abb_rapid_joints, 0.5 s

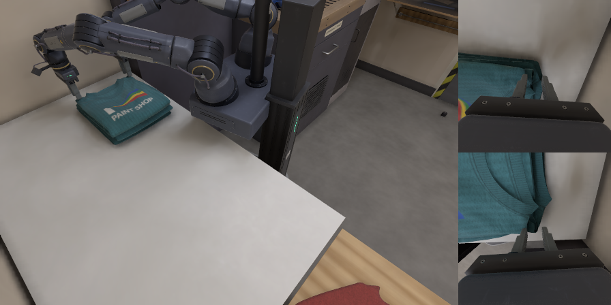R joints -29 86 3 35 -19 73 -40, 572 135 73, -6 2 -100, 98 -21 -6, 30. L joints 24 68 25 44 -47 75 -102, 627 372 74, -7 2 -100, 97 -22 -7, 30. Torso joints 571. Base. Camera -403 829 756, 34 -57 -75, -85 -52 0
T_ROB_R: MoveAbsJ [-29.2,85.9,3.2,35.0,-18.7,72.8,-39.8], vmax, fine, tool0;
T_ROB_R: g_MoveTo 30.2;
T_ROB_L: MoveAbsJ [24.5,67.6,25.5,43.7,-46.8,75.5,-102.0], vmax, fine, tool0;
T_ROB_L: g_MoveTo 29.9;
Set_torso [570.8];
Set_base [0.0,0.0,0.0];

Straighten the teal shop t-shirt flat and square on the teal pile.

T_ROB_R: MoveAbsJ [-31.7,79.9,1.7,41.5,-20.2,70.3,-37.0], vmax, fine, tool0;
T_ROB_R: g_MoveTo 42.3;
T_ROB_L: MoveAbsJ [27.0,61.5,29.3,50.7,-47.8,72.8,-100.0], vmax, fine, tool0;
T_ROB_L: g_MoveTo 41.9;
Set_base [0.3,0.0,0.0];
